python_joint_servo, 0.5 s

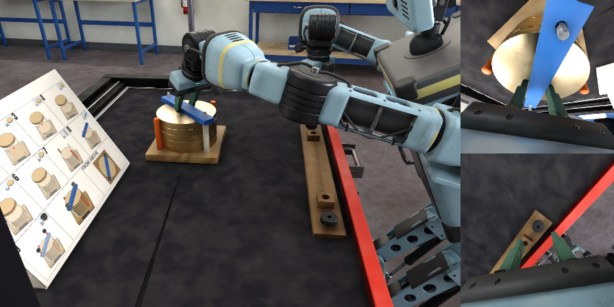R joints 130 35 -77 125 110 -101 -52, 360 -121 118, 0 -2 -100, -58 -82 1, 56. L joints 132 6 -94 45 102 -71 -2, 720 30 129, 35 -29 -89, 65 76 0, 37. Torso joints 390. Base. Camera 409 950 528, 17 -85 -50, -98 -19 -1
right.servo_j([2.276, 0.608, -1.338, 2.180, 1.927, -1.771, -0.902])
right.gripper.move(0.056)
left.servo_j([2.298, 0.106, -1.642, 0.777, 1.777, -1.232, -0.029])
left.gripper.move(0.037)
torso.move(0.390)
base.move(0.000, 0.000, 0.000)

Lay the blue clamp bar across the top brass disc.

right.servo_j([2.142, 0.610, -1.329, 2.235, 1.803, -1.771, -1.397])
right.gripper.move(0.059)
left.servo_j([2.336, 0.120, -1.618, 0.787, 1.784, -1.285, -0.022])
left.gripper.move(0.054)
